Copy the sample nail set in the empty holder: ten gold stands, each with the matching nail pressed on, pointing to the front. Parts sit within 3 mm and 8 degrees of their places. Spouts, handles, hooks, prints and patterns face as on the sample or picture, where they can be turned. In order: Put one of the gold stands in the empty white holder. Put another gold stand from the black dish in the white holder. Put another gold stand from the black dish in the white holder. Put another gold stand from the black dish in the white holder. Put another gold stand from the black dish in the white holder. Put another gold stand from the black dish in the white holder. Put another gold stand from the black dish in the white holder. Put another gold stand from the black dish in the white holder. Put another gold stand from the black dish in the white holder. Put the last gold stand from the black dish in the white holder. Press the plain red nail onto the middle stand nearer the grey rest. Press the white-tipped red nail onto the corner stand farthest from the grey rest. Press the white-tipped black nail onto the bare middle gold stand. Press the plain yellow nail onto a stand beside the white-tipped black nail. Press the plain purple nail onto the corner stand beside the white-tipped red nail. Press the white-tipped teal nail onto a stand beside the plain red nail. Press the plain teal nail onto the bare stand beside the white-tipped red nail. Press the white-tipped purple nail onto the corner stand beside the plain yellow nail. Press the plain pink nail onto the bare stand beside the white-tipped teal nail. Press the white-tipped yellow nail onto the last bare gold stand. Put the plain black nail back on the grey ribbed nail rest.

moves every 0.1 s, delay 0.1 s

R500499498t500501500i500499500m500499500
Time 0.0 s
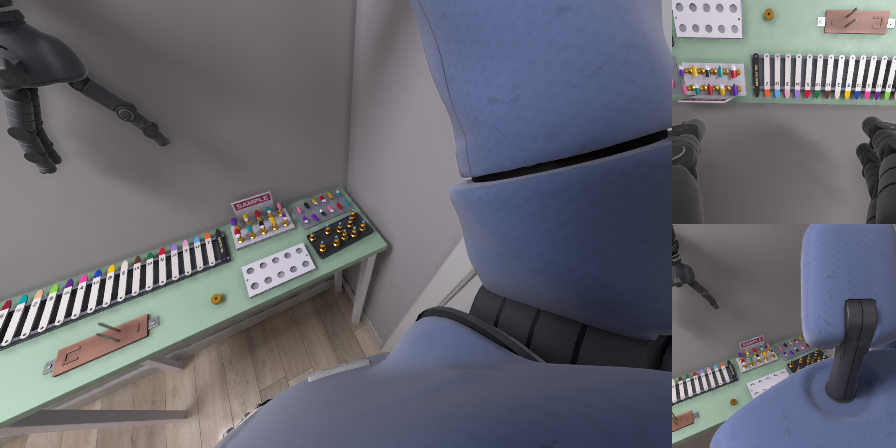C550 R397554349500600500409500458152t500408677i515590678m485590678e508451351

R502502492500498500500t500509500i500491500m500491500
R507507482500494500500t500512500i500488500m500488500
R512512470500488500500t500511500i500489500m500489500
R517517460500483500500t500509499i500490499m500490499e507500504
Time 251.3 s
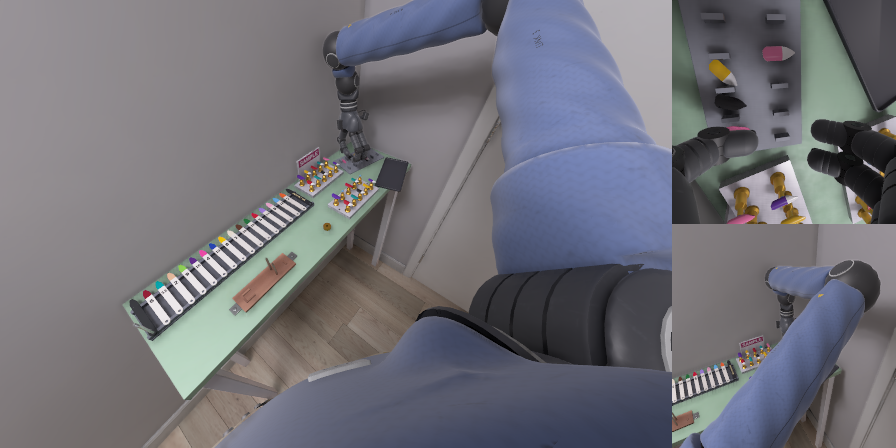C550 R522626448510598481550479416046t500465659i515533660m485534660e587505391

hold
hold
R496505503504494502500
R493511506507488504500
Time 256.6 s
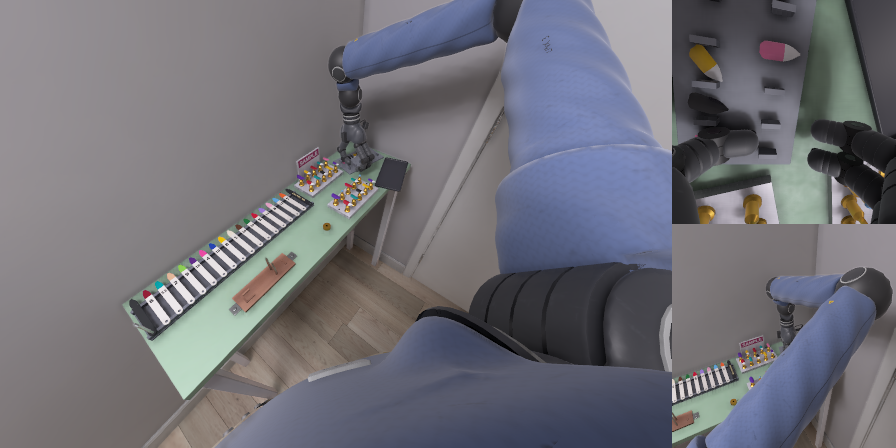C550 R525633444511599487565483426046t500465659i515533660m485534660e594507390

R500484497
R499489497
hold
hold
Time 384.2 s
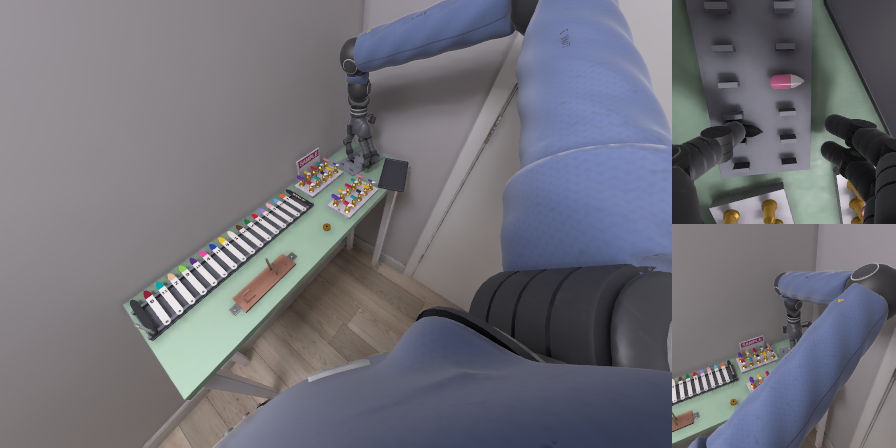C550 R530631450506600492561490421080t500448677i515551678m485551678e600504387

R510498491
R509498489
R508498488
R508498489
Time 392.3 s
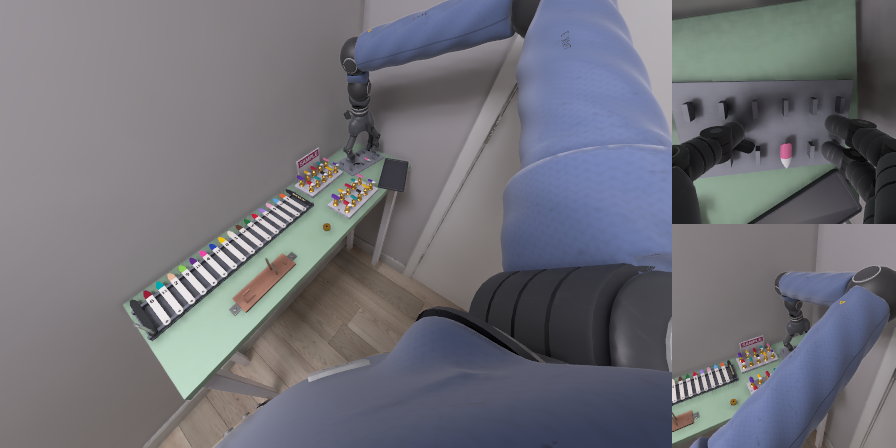C550 R534630463514599510582483555081t500448676i515551678m485551678e600506388

R507498495500518500500
R507498494500518500500
R506499493500518500500e498504502
R503499493500517500500
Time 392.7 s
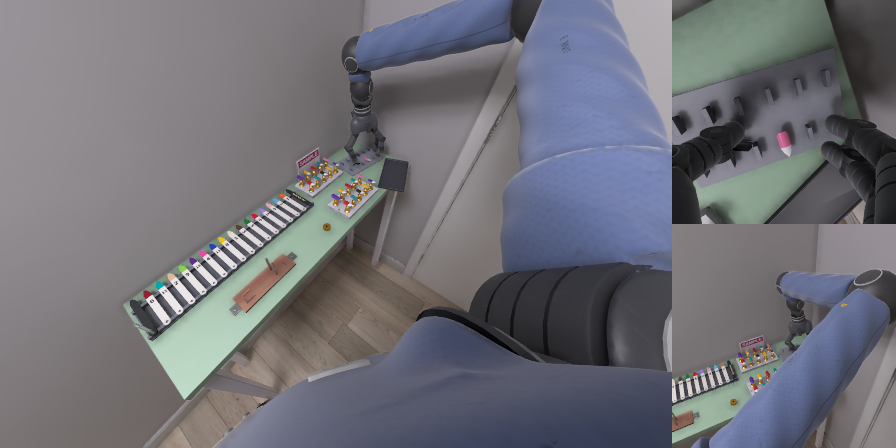C550 R538630460516599505595483527081t500448676i515551678m485551678e601507388

R501498495500510500500
R500498497500503499500
R500498498
hold
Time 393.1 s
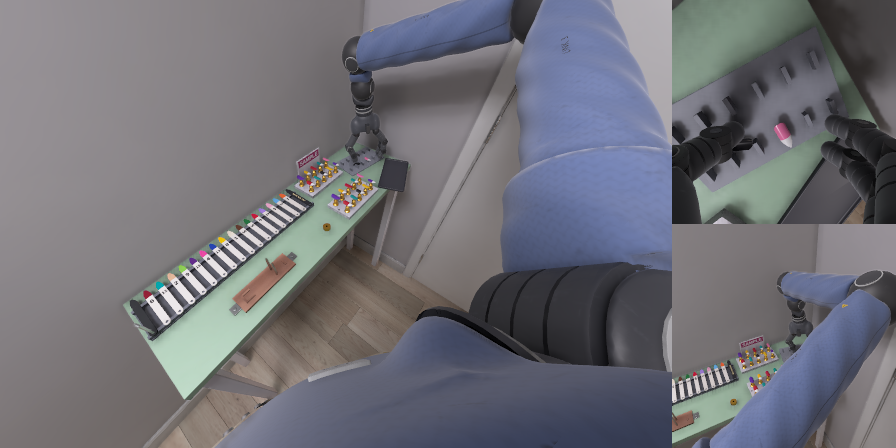C550 R538630459517598503597483518081t500447676i515551678m485551678e600508388

R500498500500499500500
R500498502500492500500
R499498504500485500500
R499498505500482500500
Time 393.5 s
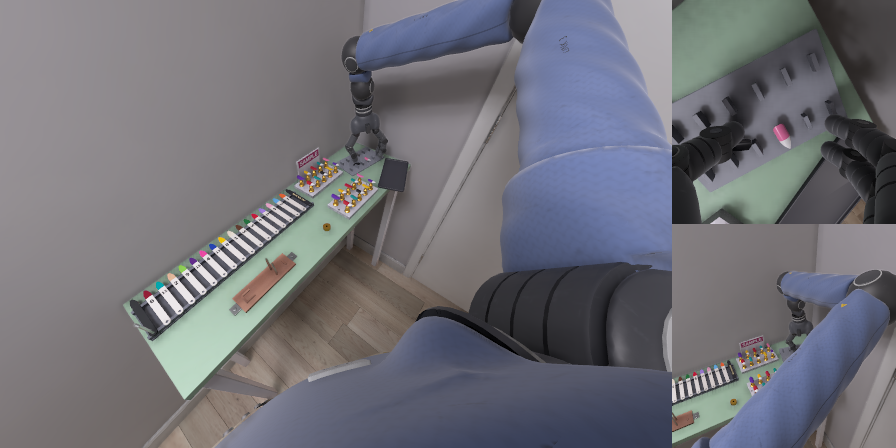C550 R538630460517598504595483526081t500447676i515551678m485551678e600507388

R499498506500481500500
R500498505500482500500
R499498504501482500500
R498498503501482501500
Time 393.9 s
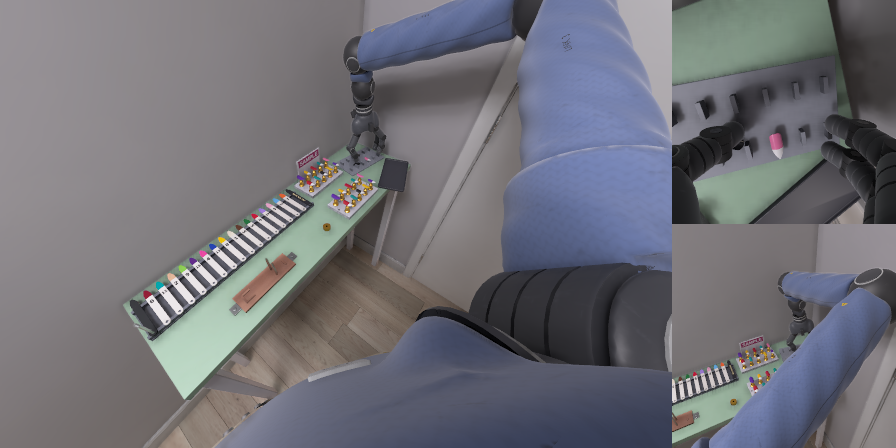C550 R538630463515599508584483552081t500447676i515551678m485551678e602506387

R497498502500483500500t500501500
R496498502500484500500e499499500
R496498501500486500500e500498499
R499498498500492500500e501501500
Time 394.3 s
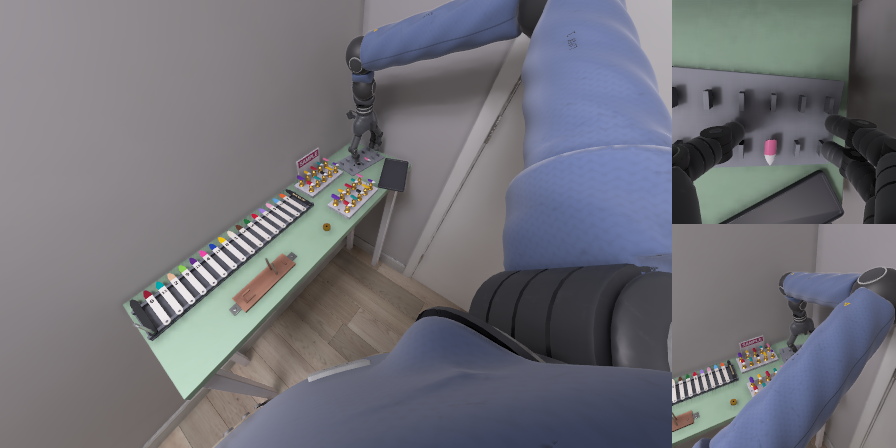C550 R537630465512599512566483573080t500448676i515551678m485551678e602505386

R499498496
R499498495
hold
R500498497
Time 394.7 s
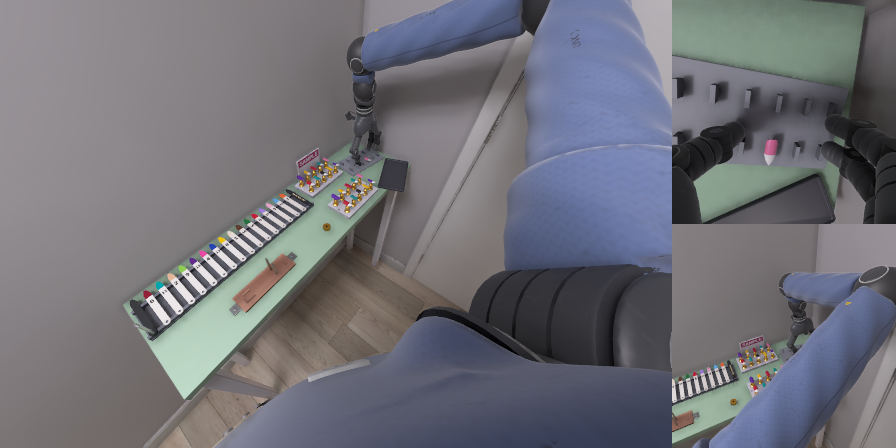C550 R536630464511599512565483574080t500448676i515551678m485551678e603505386

hold
R500497499501503500500
R499495500501506500500
R498493497500510500500
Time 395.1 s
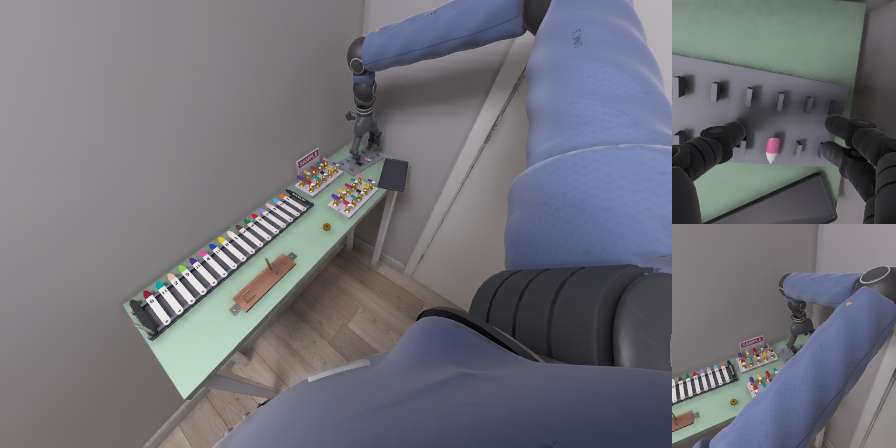C550 R537630464512598513567483572080t500448676i515551678m485551678e603505386

R496493494500513500500
R495495490500513500500
R494498487500512500500
R496499490500508500500
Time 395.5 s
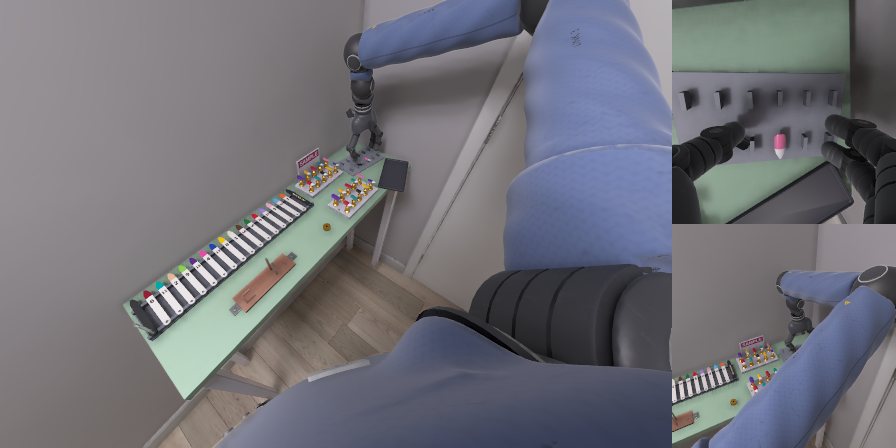C550 R535628460514599510581483557080t500448676i515551678m485551678e602505387

hold
hold
hold
R499498499
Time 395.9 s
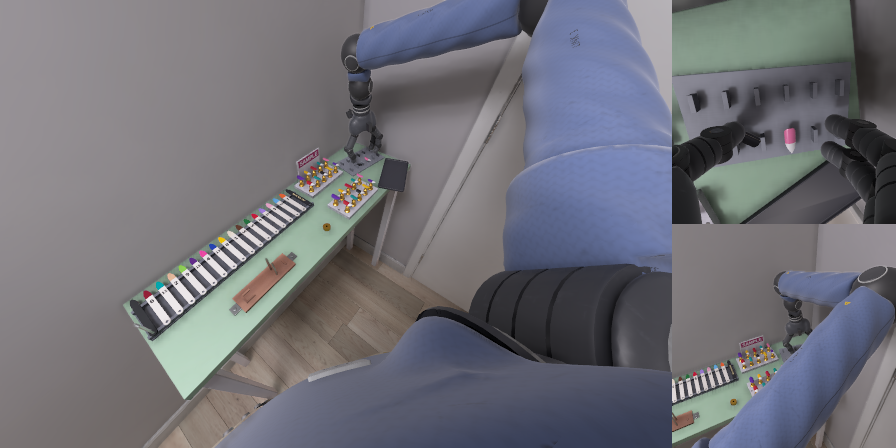C550 R535628459514599510582483555080t500448676i515551678m485551678e602505387

hold
R498499498500498500500
R498501497500494500500
R498503497500492500500
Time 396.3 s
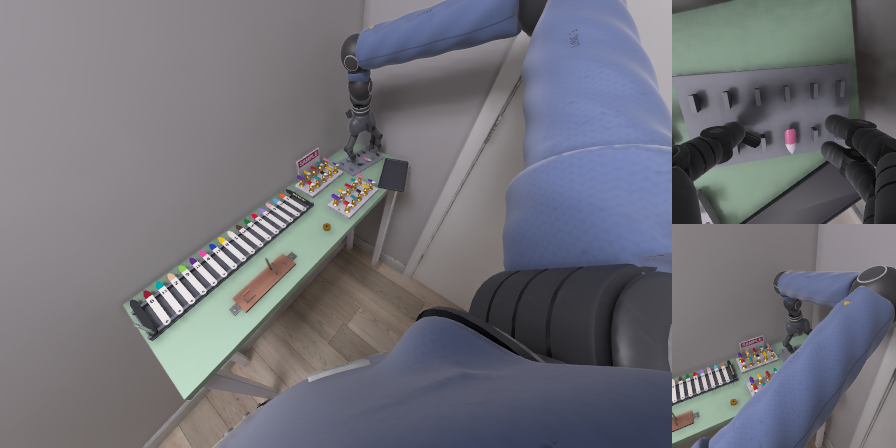C550 R534628459514599510579483558080t500448676i515551678m485551678e602505387

R498503499500494500500
R499501500500496500500
R499500501
R501498500e497500501
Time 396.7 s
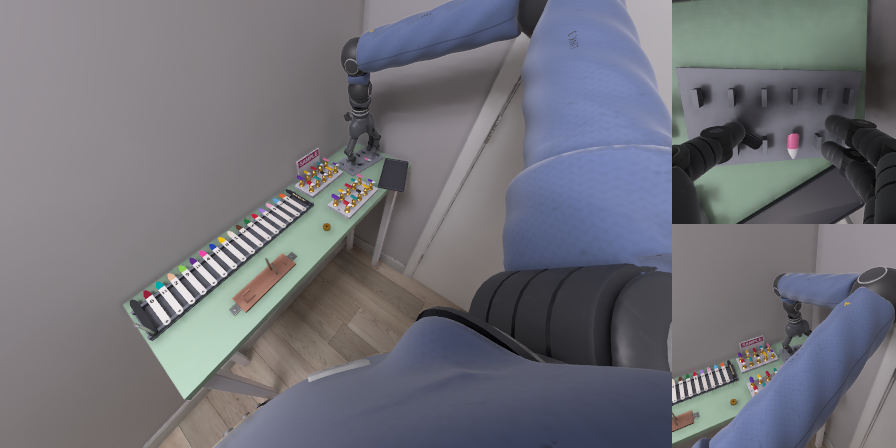C550 R534630459513599511575483564080t500448676i515551678m485551678e602505387

R502498500500502500500
R503498500500505500500
R504498498500508500500
R505498497500512500500
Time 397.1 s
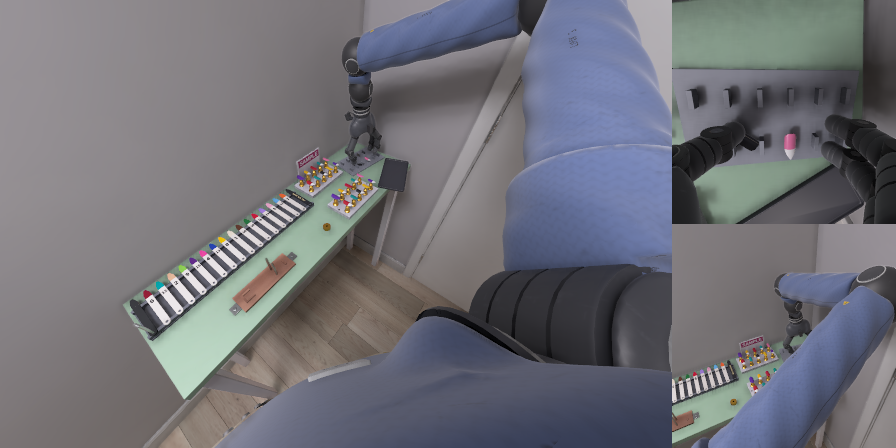C550 R535630460514599510580483558080t500448676i515551678m485551678e602505387

R505498495500516500500
R505499494500518499500
R505499494500518499500
R504498494500518500500
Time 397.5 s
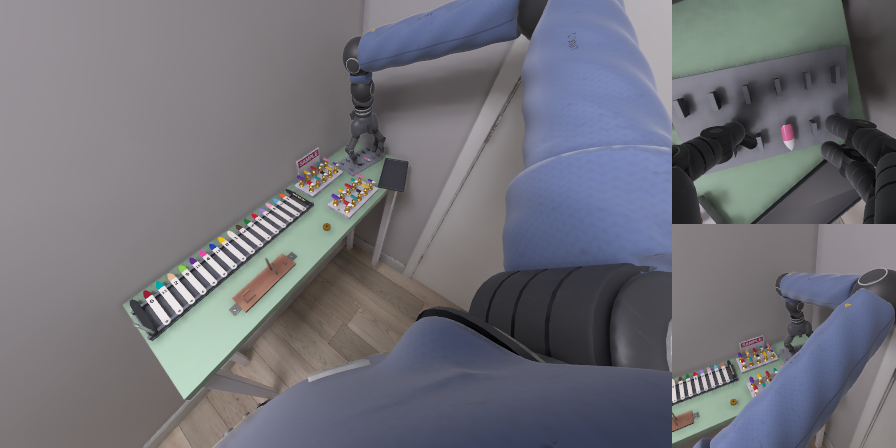C550 R537630458516599506590483539080t500448676i515551678m485551678e602507387

R504498493501518500500
R502499494500514499500
hold
R499498499500501500500
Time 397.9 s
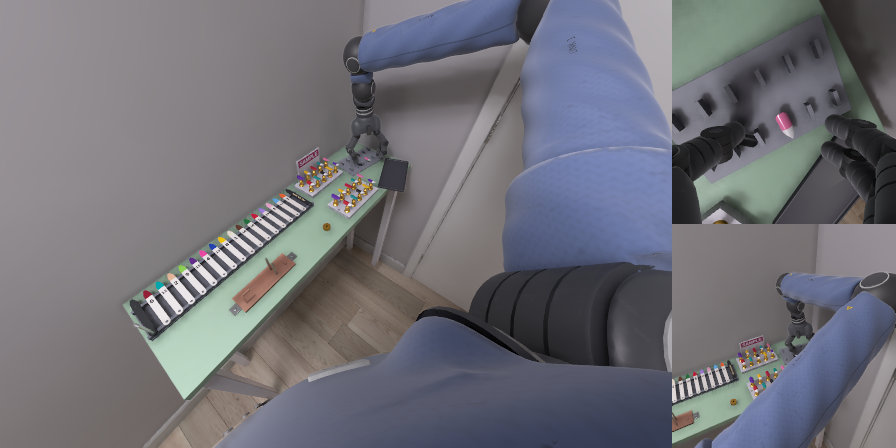C550 R539630456517599503597483517080t500448676i515551678m485551678e602508388

hold
R500498498
hold
hold
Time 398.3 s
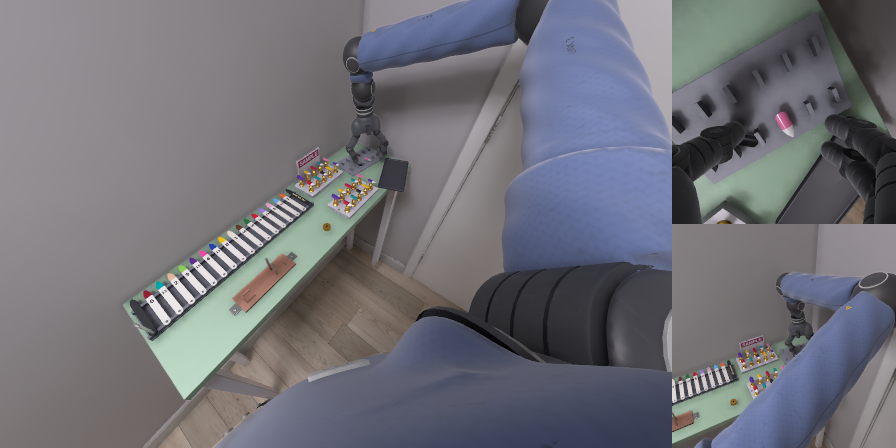C550 R539630456517599503597483517080t500448676i515551678m485551678e603508387

R500498497500508500500
R500498494500516500500e495503503
R499498492500518500500
R499498491500518499500
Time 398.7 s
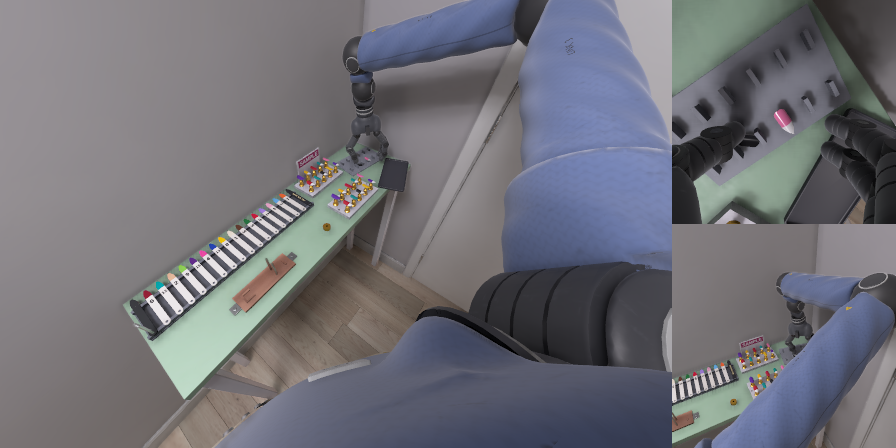C550 R539630454517599500599483499080t500448676i515551678m485551678e602509388

R499498491500518499500
R498498491500518500500e496499501
R498498491500518500500e494493500
R497497492500518500500e495497501
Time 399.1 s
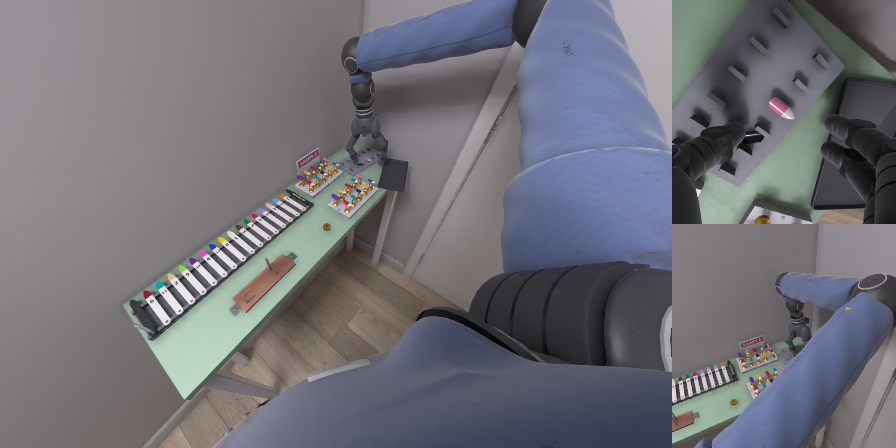C550 R538630451517598495594483472080t500448676i515551678m485551678e602507387

R497498492500518500500e498504502
R497498492500518500500
R496498492500518500500
R496499493500516500500e497500501
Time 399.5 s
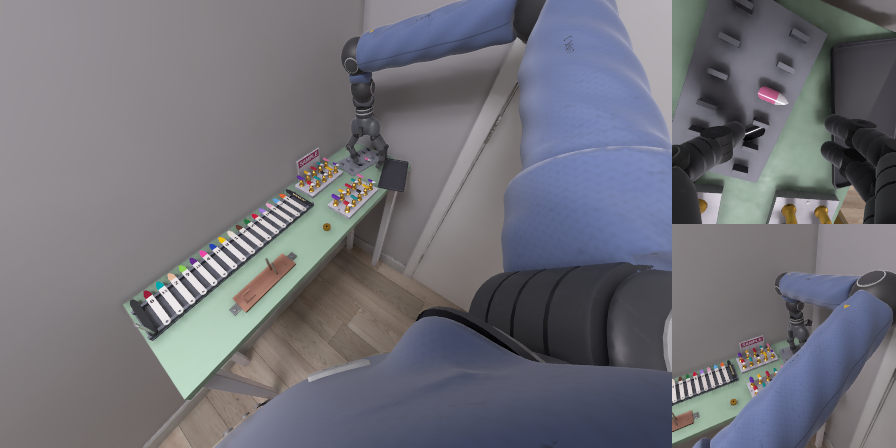C550 R537630448515599491585483450080t500448676i515551678m485551678e602508388

R497499495499510500500
hold
hold
hold
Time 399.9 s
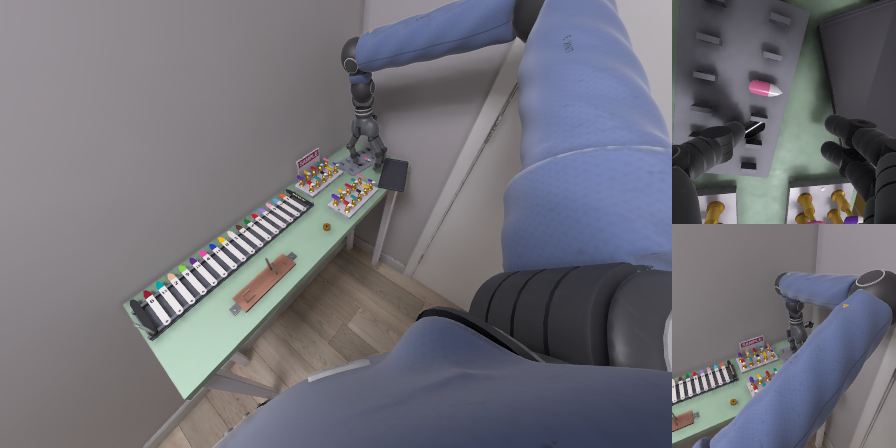C550 R536630447514598489578482440080t500448676i515551678m485551678e601507388

hold
hold
hold
R499499498
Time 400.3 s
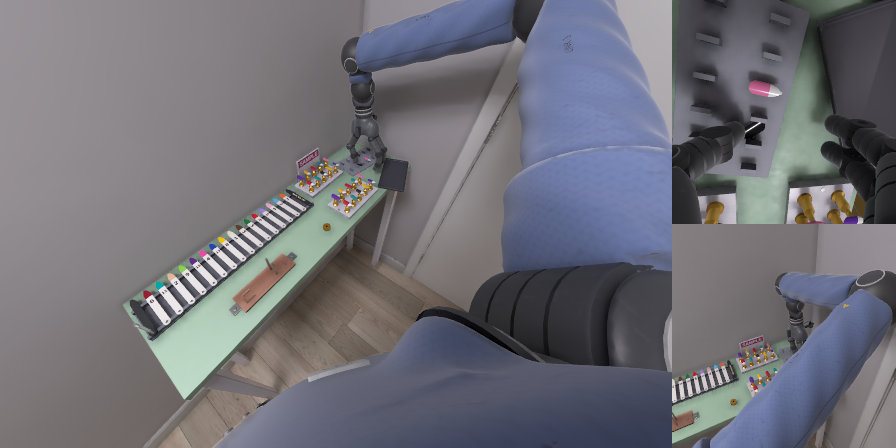C550 R536630447514598489578482440080t500448676i515551678m485551678e601507388

R499500498
R500500499
R500498499t500499500
hold
